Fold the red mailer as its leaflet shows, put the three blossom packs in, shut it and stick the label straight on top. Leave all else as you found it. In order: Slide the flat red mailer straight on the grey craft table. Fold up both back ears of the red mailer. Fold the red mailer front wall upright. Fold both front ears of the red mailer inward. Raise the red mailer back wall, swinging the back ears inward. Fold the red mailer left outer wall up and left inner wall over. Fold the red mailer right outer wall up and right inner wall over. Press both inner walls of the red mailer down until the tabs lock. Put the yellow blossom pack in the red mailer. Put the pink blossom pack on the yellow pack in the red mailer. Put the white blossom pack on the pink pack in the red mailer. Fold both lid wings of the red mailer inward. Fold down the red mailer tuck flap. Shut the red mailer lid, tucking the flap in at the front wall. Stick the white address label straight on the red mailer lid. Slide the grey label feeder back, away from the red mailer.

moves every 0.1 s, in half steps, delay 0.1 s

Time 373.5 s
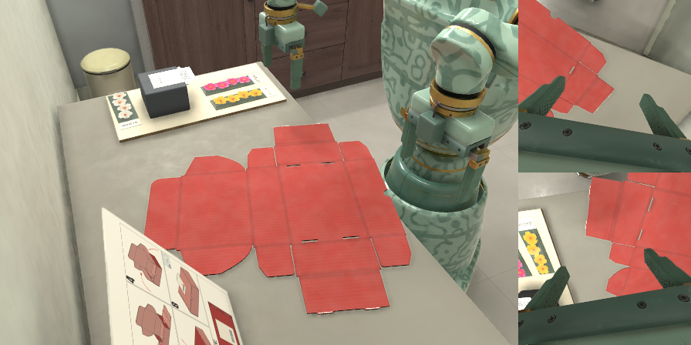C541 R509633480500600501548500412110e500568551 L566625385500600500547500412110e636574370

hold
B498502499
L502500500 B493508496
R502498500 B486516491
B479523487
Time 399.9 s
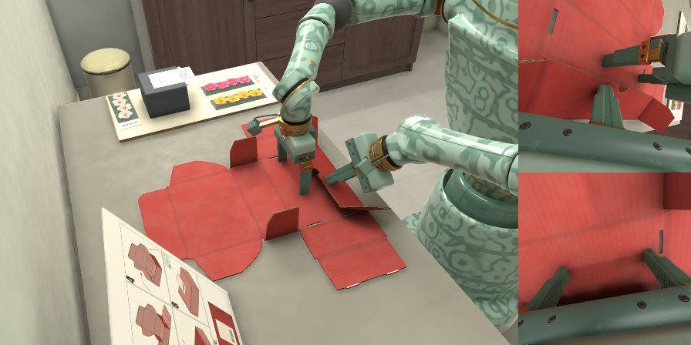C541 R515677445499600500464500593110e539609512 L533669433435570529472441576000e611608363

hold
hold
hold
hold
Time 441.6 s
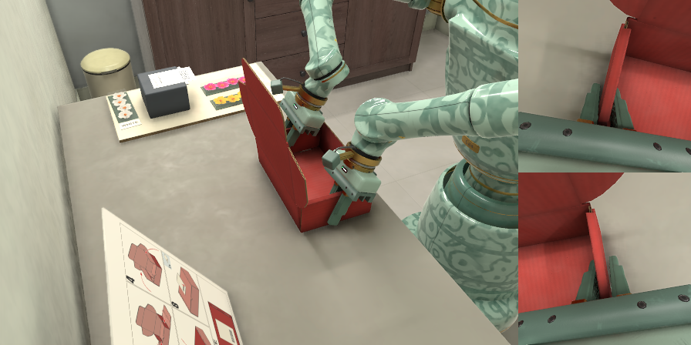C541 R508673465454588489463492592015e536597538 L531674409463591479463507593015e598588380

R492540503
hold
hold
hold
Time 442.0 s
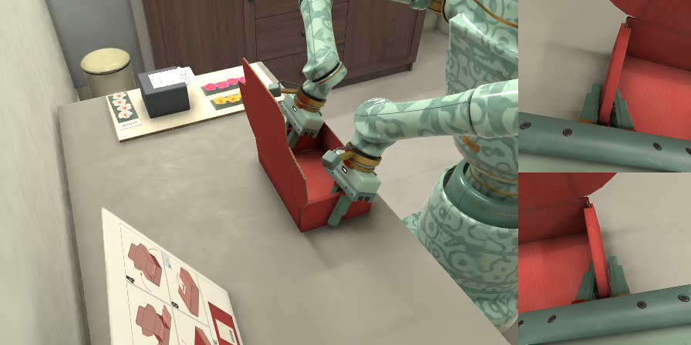C541 R509675465458590490462493592015e536599538 L531674409464591479463507593015e597588380

R488532502
hold
hold
hold
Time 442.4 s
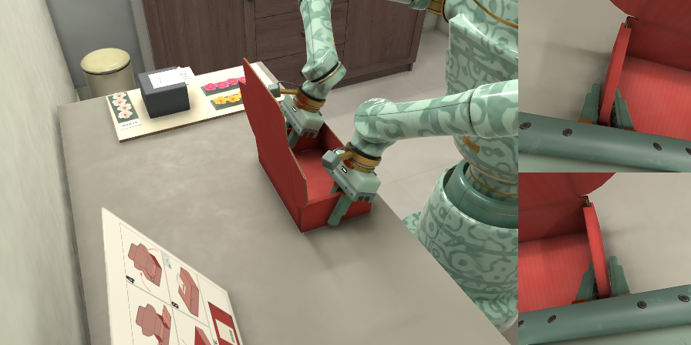C541 R509675465459591490462493592015e536599538 L531674409464591479463507593015e597588380

hold
R484532500497500518500 L493532493490500517500
R482532499495500521500 L489534490489500521500
R480534499495500523500 L487534490489502523500
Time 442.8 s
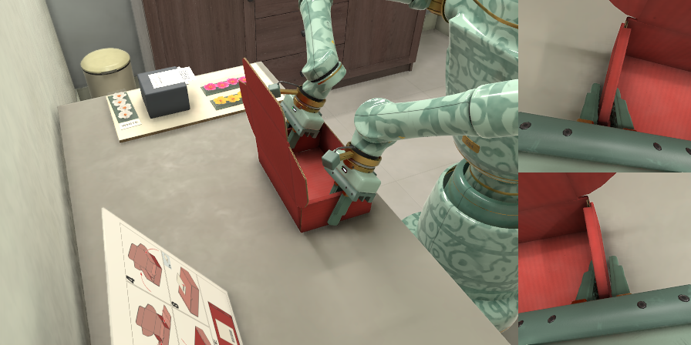C541 R509675465458590490462493592015e536599538 L531674409463590478463507593015e597588380

R480538501495500523500 L487538490487502522500e491514505
L489542490e489514508
R484542502497500518500 L491544491
hold
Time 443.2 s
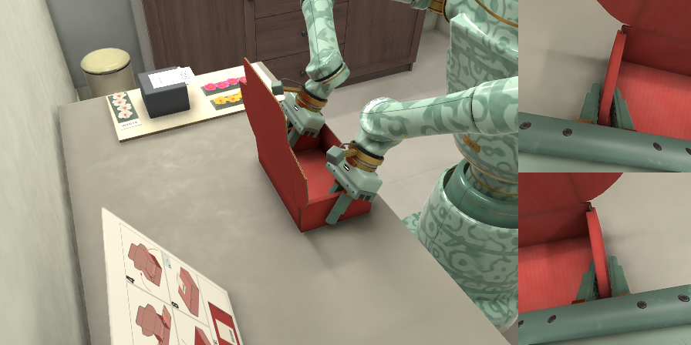C541 R508674464453587487462493592015e536599538 L530673409456587476464507593016e597587381

hold
hold
hold
hold
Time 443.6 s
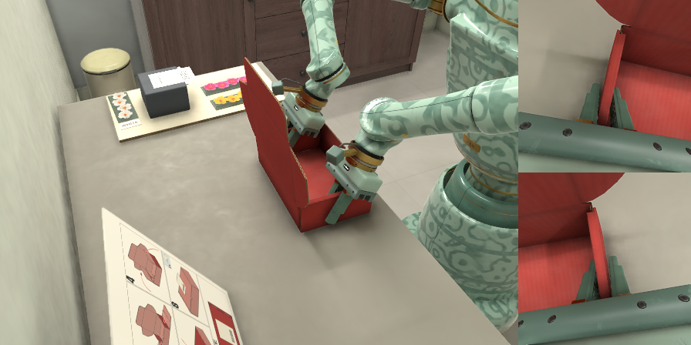C541 R508674464453587487462493592015e536599538 L530673409456587476464507593016e597587381

hold
hold
hold
hold
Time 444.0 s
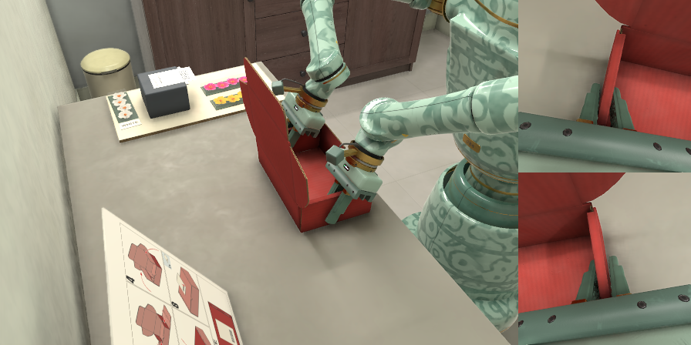C541 R508674464453587487462493592015e536599538 L530673409456587476464507593016e597587381

R488530502496502512495 L495532493499498510494
R492518501495502509493 L497520495501498508493
R492510501497500510500 L494514497499498510500
R494506501499498510500 L494508499492502511500
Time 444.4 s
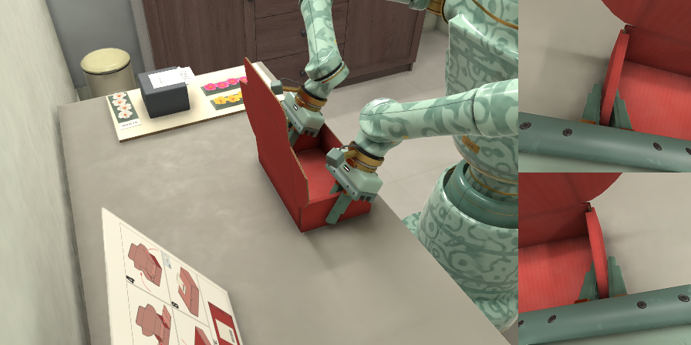C541 R508674464454588486463496593010e536599540 L530673409458588479462504593011e599587379

hold
R494508501501498510500 L494510499491502509497
R492516499501498510500 L492518499
R490524497501498510516 L490526497491500507516
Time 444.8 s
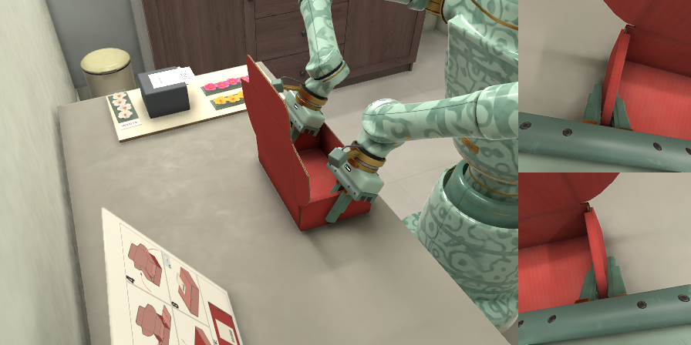C541 R508673464453587485463497593009e536599541 L530672409455587481463502593010e600587378

R490528497503498510500 L490530497489500506500
R490532499505498511500 L492534497487498504500
R492534501508498513500 L495536495483498504500
R490536503512500516500 L493536493479498505500
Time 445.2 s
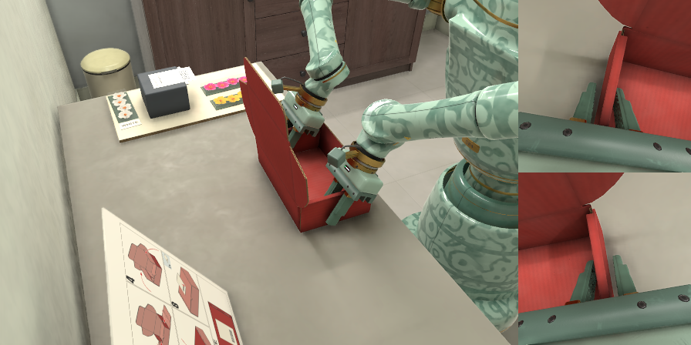C541 R508673464452587485463495593025e536599540 L529672409455587479464504593026e599587379

R487538504514502518500 L493538491477496505500
R487538504512502518500 L491538491479496507500
R488538500506502517500 L491538493483496508500
R488536500 L491536495
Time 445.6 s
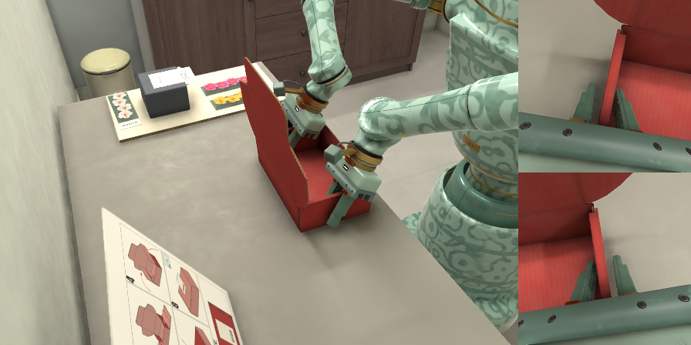C541 R507673465450586492461486591025e536597536 L530673408458586473466513593026e597586382

R492524497495504509500 L492524499498494512500
R497512495488504502500 L493512503508494511500
R499498496484504500500 L495498503512492512500
R500486498484504498500 L497488504513494510500
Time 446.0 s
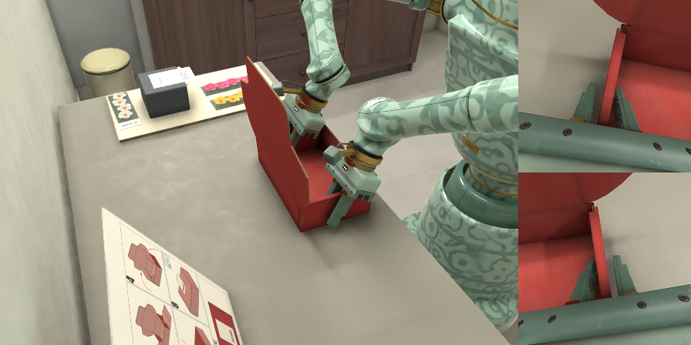C541 R508674464453588489461490592025e536598538 L530673409459588477465509593026e598587380

R500486498488502500500 L497488504507496509500
R502492498 L499492504501498506500
hold
hold
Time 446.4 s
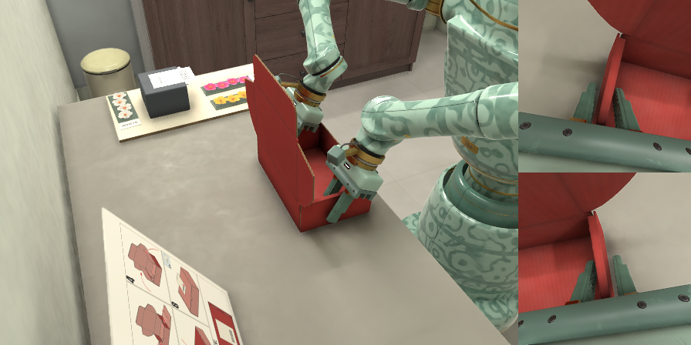C541 R508671464455588483462498593025e536598542 L529670409456588481463501593026e600587377

hold
L502502500
R500504500 L504504501
R500506500
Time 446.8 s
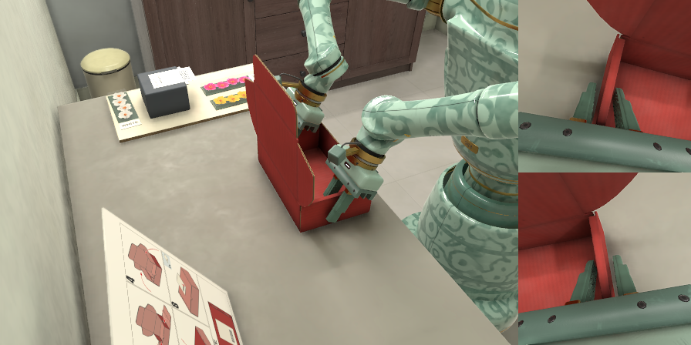C541 R508671464455587483462498593025e536598542 L529671409455587481462501593026e600587377

L502504498
hold
hold
hold
